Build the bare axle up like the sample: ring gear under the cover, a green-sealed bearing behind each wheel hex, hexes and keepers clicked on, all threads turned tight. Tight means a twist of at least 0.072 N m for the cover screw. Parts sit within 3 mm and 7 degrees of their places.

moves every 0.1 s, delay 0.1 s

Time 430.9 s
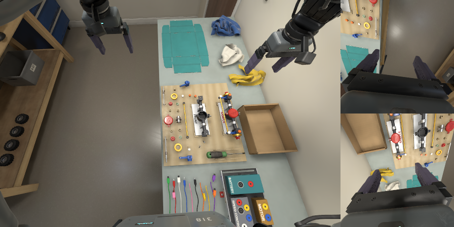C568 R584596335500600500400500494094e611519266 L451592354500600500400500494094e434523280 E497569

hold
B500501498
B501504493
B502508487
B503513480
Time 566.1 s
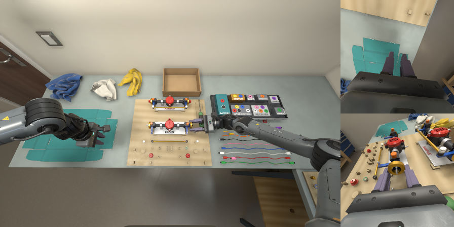C565 R530680315406534501501500600041e623600264 L418655289500600501500501400021e364557248 E500566

R503499500
R509499500
R509500501
R505499501
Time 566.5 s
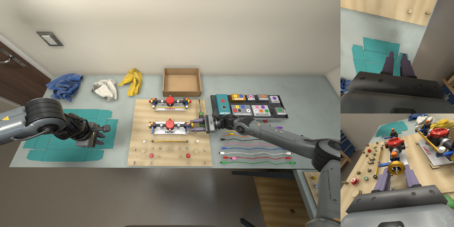C565 R532680315406533501501500600041e624599263 L418655289500600501500501400021e364557248 E500566

R501499500
hold
hold
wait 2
R496501500
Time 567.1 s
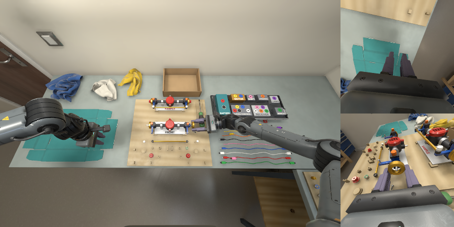C565 R533680315406533501501500600041e624599263 L418655289500600501500501400021e364557248 E500566

R491501500500499500500
R489500500
R491500501
R493500500
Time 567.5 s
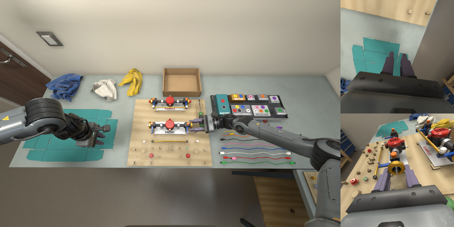C565 R530680315406534500500500600041e622600264 L418655289500600501500501400021e364557248 E500566

hold
hold
R502500500
R508500500
R509500500
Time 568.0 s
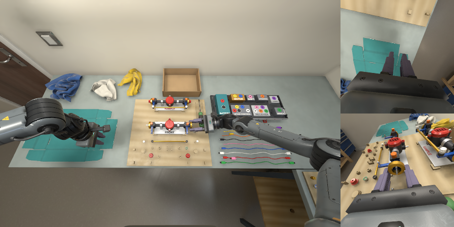C565 R530680315406533500500500600041e623599263 L418655289500600501500501400021e364557248 E500566

hold
hold
hold
hold
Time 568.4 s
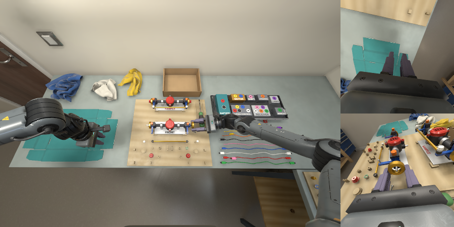C565 R532680315406534500500500600041e623599263 L418655289500600501500501400021e364557248 E500566

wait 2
R497499501500500501500
R494499501
R492500500
R493500500
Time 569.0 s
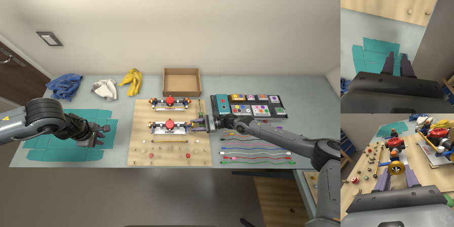C565 R530680316406533500500500600041e623600264 L418655289500600501500501400021e364557248 E500566

R496499500
hold
R497499500
hold
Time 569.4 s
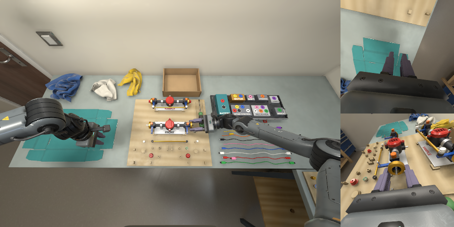C565 R530680316406533500500500600041e622600264 L418655289500600501500501400021e364557248 E500566

hold
R500499500
R502499500
R502501500
R501502500
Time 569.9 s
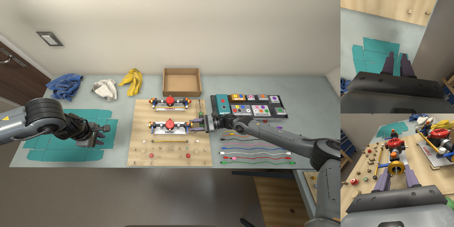C565 R530680316406533500500500600041e623600264 L418655289500600501500501400021e364557248 E500566

R498502500
R495501500
hold
hold
